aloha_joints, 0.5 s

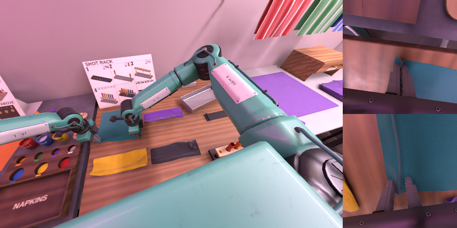R joints 94 9 -118 98 -89 60 5, 505 43 834, 0 6 -100, 99 -13 -1, 20. L joints 98 48 -123 106 -90 59 -40, 544 255 834, 0 -7 -100, 99 -12 0, 2. Torso joints 631. Base. Camera 126 -25 1417, 60 -22 -77, -35 -94 0
[1.702, 0.833, -2.149, 1.856, -1.579, 1.028, -0.703, 0.02, 1.647, 0.162, -2.053, 1.709, -1.553, 1.040, 0.085, 0.18, 0.631, 0.000, 0.000, 0.000]

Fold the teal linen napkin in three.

[1.697, 0.832, -2.150, 1.853, -1.579, 1.024, -0.705, 0.03, 1.644, 0.162, -2.055, 1.711, -1.561, 1.032, 0.083, 0.08, 0.631, 0.000, 0.000, 0.000]
